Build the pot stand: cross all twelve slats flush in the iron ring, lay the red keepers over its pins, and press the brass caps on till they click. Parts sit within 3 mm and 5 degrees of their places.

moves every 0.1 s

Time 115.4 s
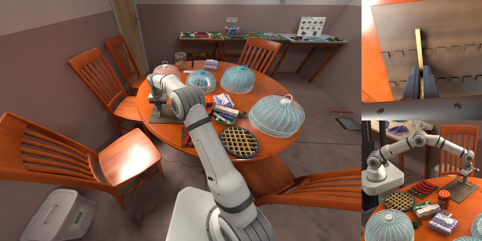C547 R464642407500600500600500496005e508561328

R518474491500500501500
R534477482500500502500
R545484476500500502500
R550493473500500502500
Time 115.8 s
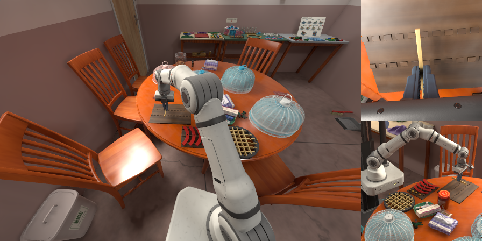C547 R476634401497600501600503496005e516548321

R551499473499500502500
R552499472500500502500
R551499473500500502500
R551500473
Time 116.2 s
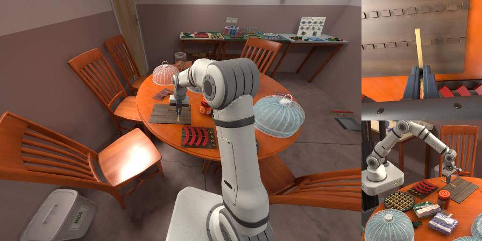C547 R500634389494600501600506496005e528535311

R551499474499500501500
R551499474500500502500
R552499475500500502500
R552500475500500502500
